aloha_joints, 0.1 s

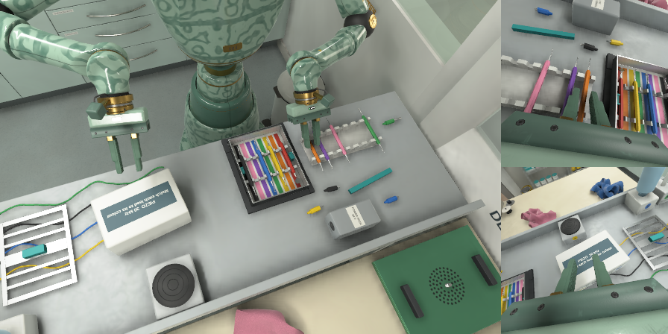R joints 61 74 -63 130 60 -83 -86, 496 -347 1078, 73 -12 -67, -16 -99 0, 30. L joints 35 31 -60 115 35 -99 -85, 486 133 918, 68 0 -74, 2 -100 1, 19. Torso joints 389. Base. Camera 872 -238 1760, -39 19 -90, 32 94 6
[0.618, 0.549, -1.042, 2.010, 0.605, -1.725, -1.482, 0.18, 1.064, 1.300, -1.103, 2.263, 1.040, -1.456, -1.500, 0.27, 0.389, 0.000, 0.000, 0.000]

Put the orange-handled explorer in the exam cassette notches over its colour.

[0.619, 0.548, -1.042, 2.008, 0.605, -1.723, -1.482, 0.00, 1.064, 1.300, -1.103, 2.263, 1.040, -1.456, -1.500, 0.27, 0.389, 0.000, 0.000, 0.000]
